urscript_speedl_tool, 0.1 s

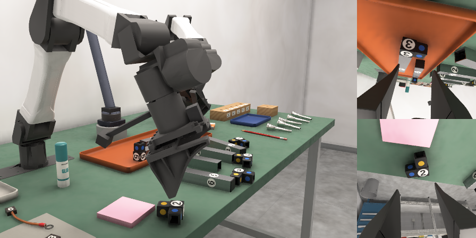R -9 232 538, 40 92 -4, 12 0 99, 63. L 27 242 1044, -42 75 -51, 78 1 -63, 59. Camera 1103, 0 22 98, 100 -1 0

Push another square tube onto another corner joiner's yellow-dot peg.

speedl(in_tool([0.000, 0.000, 0.000, 0.00, 0.00, 0.00]), a=5) # right
rq_move(40) # right
speedl(in_tool([-0.058, 0.097, 0.020, -0.69, 0.08, -0.76]), a=5) # left
rq_move(115) # left
